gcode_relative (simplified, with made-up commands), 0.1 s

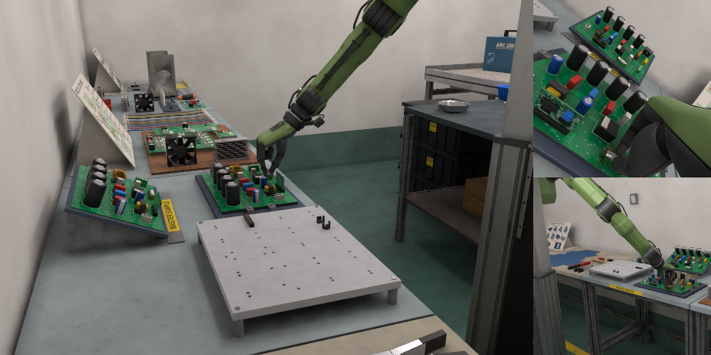R 199 -622 -1, 7 -11 -99, 90 -42 11, 0, tips 14 39 124, 16 56 125, 7 44 65, -10 42 58. Base. Camera 1025 335 414, -61 -72 -33, -76 65 -2

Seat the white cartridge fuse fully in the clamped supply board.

G91 G1 X0.4 Y1.1 Z-0.1
